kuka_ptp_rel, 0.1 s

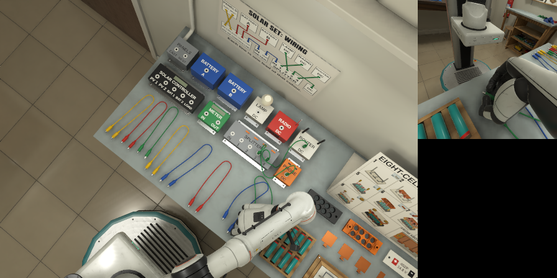R joints 16 47 74 -133 -125 83, 515 -165 -2, -28 -26 -92, -67 74 0, 3, tips 25 49 154, 25 85 157, 9 62 105, -14 57 93, -30 55 84. Torso joints 431. Base. Camera 496 43 1404, 12 11 -99, 71 -70 1

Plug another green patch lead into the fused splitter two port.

GRIP(0.0)
SET_thumb({thumb_x 0.1, thumb_y 1.5, thumb_z 0.0})
SET_index({index_x 0.0, index_y -1.0, index_z 0.0})
